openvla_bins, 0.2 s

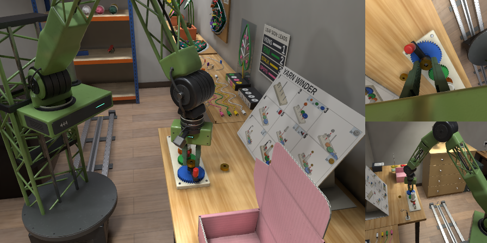R 26 129 857, 0 88 48, -98 -9 16, 25. Base. Camera 580, 0 -88 -48

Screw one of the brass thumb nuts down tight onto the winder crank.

128 128 128 128 183 158 42 128 128 128
